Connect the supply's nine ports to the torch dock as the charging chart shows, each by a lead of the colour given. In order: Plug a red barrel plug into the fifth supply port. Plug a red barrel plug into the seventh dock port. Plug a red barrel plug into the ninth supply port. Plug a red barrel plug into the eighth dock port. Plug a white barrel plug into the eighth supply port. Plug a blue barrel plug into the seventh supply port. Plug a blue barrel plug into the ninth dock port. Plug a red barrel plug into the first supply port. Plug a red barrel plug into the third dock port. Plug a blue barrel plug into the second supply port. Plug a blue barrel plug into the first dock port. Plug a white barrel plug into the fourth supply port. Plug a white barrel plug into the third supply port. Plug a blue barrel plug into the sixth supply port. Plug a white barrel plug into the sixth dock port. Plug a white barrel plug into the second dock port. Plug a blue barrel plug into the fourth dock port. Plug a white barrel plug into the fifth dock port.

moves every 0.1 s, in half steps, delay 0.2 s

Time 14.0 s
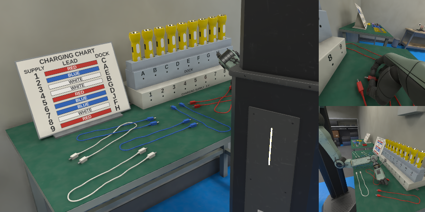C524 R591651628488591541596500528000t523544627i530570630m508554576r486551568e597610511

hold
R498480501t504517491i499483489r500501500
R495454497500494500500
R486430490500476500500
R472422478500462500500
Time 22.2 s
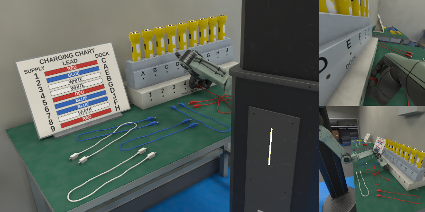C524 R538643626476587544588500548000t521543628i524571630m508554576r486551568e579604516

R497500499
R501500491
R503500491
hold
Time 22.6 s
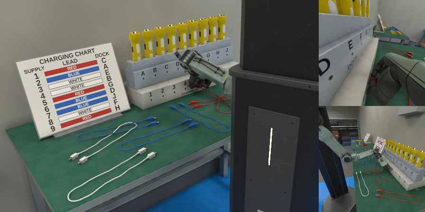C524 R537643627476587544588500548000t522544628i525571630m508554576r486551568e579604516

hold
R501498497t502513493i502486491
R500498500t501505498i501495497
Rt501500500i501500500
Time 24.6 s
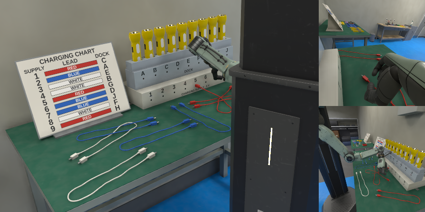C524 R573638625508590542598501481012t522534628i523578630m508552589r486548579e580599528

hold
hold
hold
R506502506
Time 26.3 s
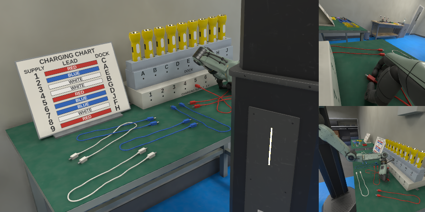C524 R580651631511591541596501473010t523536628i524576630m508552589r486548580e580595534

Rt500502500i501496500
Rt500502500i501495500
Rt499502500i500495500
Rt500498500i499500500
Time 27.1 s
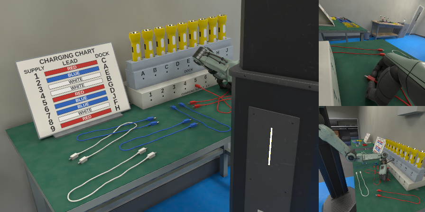C524 R580651631511591541596501473001t522540628i525569629m508553588r486548579e580595534

Rt501508497i501492497m500500496r500500497
Rm500500496r500500497
Rm500500496r500501497
Rm500500496r500501497
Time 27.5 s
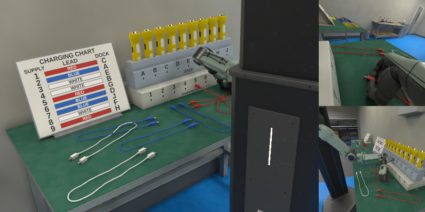C524 R580651631511591541596501473000t522541628i525568630m508553583r486548574e580595534

R500496500
R500476500m500500497r500501497
R500452500500498500500
R497422503500486500500m500501498r500501497
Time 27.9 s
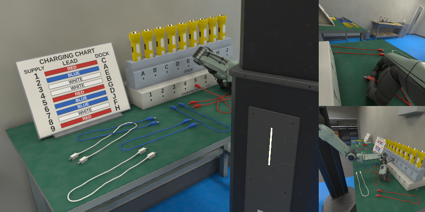C524 R580650631511591541596500473000t522541628i525568630m508553579r486549571e580595534

R492402507500474500500t502510496i501490495m500501498r500501498
R486396515499456498500t502512495i501488494
R478402524501440497500t502514493i502487492
R468428538502432499500t503516492i503485491r500501500
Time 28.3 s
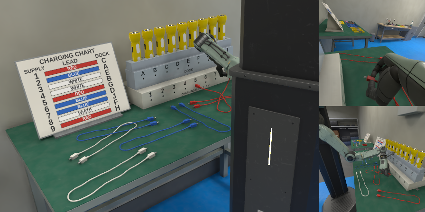C524 R578632632504591542599501488001t522541628i525568630m508554576r486551568e581597532

R459456549500432500500t504518490i504483489
R453486557500444500500t504519490
R455508561503460501500t504521490i503480488
R464518550503478501500i504480488
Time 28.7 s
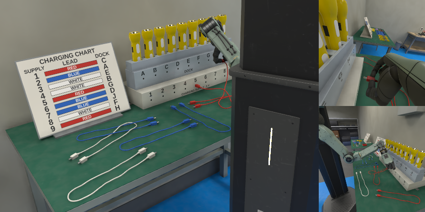C524 R571618639487591539595500532000t522542628i526568631m508554576r486552567e584599530

R475516533
R486508515503498501500
hold
R500502500t504519490i504481488
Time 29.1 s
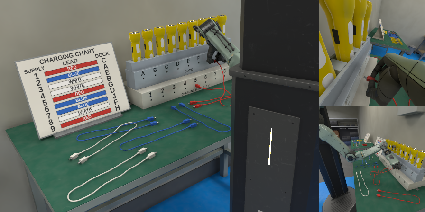C524 R563621650479591537587500549000t522542629i525568631m508554576r486552567e583596535

Rt503515492i502485490m500501499r500500499
R500500500500498500500t503511495i502489494m500501498r500501498
R497500503499490498500t502509496i500490494m500501499r500500499
R496500508497484499500
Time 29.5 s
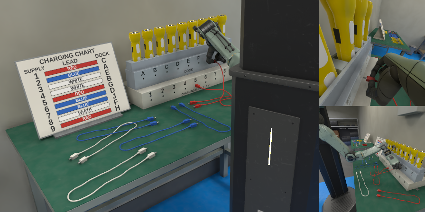C524 R563621650479590537587500549000t522542629i530567631m508554575r486552567e583596535

R496500508498488501500t503509496m500500501
R496500506
R497500505
R496498506
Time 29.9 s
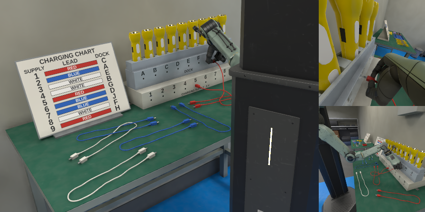C524 R562621651476591534583500556001t522541629i524568631m508555574r486552566e584596535

R496498506
R496498508
Rt502513494i502489493m500499501r500500501
Rt503515493i503487492
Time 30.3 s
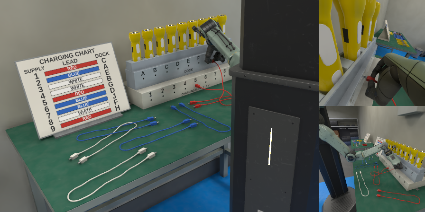C524 R561621652476591534582500557001t523541629i524568631m508555575r486552566e583595536

Rt503517492i503485491
Rt504518490i504483489
Rt503520489i502481487
Ri502480486
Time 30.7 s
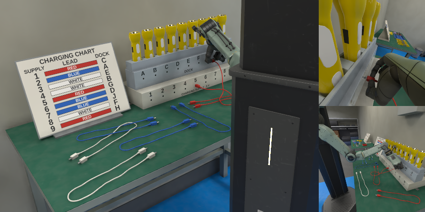C524 R561621653476591534583500556000t523542629i527568631m508554576r486552567e583595536

Rt504521489i504480487
hold
hold
hold
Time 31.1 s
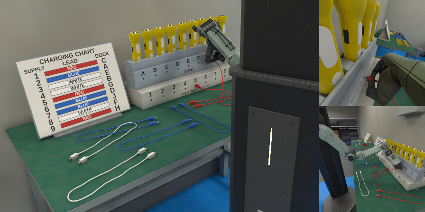C524 R561621653476591534583500556000t522542629i525568631m508554576r486552567e583595537

hold
hold
R491500505500512500500
R485500511500524500500
R483500512500518500500
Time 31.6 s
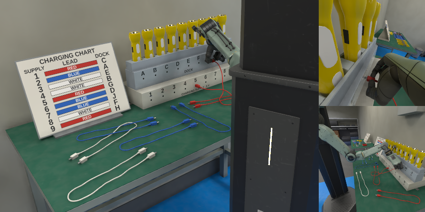C524 R561621653477591535583500555000t522542629i525568631m508554576r486552567e583595537

R485498513
R489500516
R490502516
R490500514t505520489
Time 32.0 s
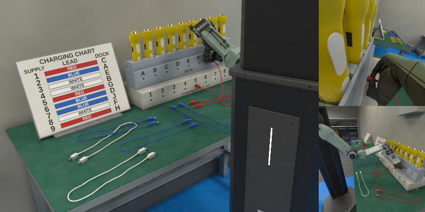C524 R559621654480591537589501546000t521542628i525568631m508554576r486552567e580591540

R488498514
R488500514
R488502514
R494502506
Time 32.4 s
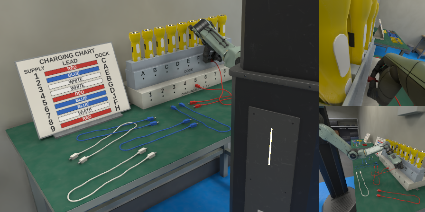C524 R559621655480591537589501546000t518543628i525568632m508554576r486552567e579590541

R497502499
R499502498
hold
hold
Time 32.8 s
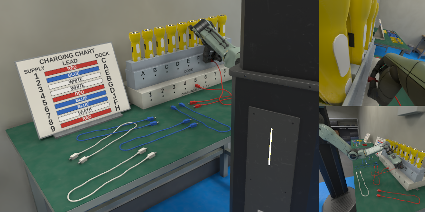C524 R559621655480591537589500546000t518543628i525568632m508554576r486552567e579591540

Rt503510495i501489494
R498500501t499500500i500499500
Rt500499500i500501500
R500500500t500499500
Ri500501500
R501498497i500499500
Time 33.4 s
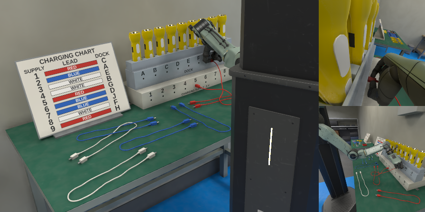C524 R559621655480591537589501546001t518541628i525570632m508554576r486552567e579591540

R513486483t500497500i500503500
R529474467499496498500t501492501i499508499m500499504r500498503
R545470458500484500500t503490501i499512498m500498508r500497507
R555472455500472500500t503491502i498510499m500498509r500497508
R559476455500464500500t503496500i499505499m500500507r500498508
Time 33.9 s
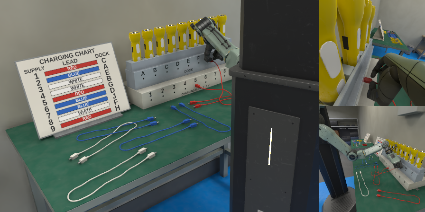C524 R562618651480591536588500548006t518538628i525573632m508553577r486552568e581593537

R569482459500454500500m500501506r500500506
R579488459500446500500t501501499r500500504
R581494463500442500500
R579500470499440503500m500500501
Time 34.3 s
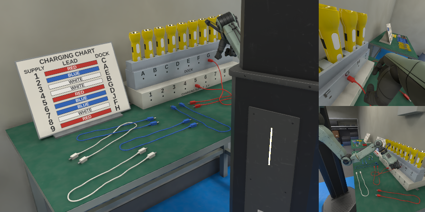C524 R574613641471591530572500570018t522530629i523582630m508552587r486548577e593603527

R578506475499440503500m500500501
R577512477500440500500
R574516482500440500500
R573518485499440503500
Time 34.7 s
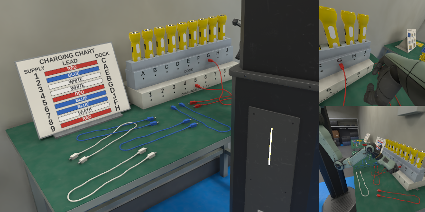C524 R589612634462591516539500592017t522531629i523582630m508553589r486548579e607606522

R573522485499438503500
R573526487500438500500
R572530487500438500500
R564532490498442501500
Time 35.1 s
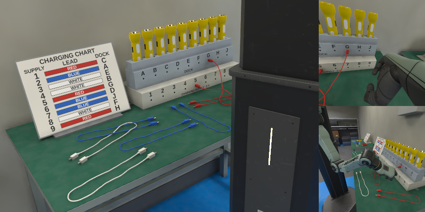C524 R607616628458591495487500599017t522531629i523582630m508553590r486548579e620603527

R554534493498448501500
R548534493500452500500
R542534493500458500500
R536534495499464498500
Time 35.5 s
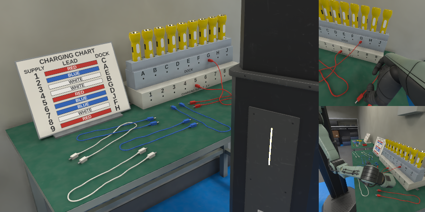C524 R622624625464590477446500584017t522531629i523582630m508553590r486548579e631594538

R530536496501466497500
R526536496501468497500
R520538498499474498500
R515538499500480500500
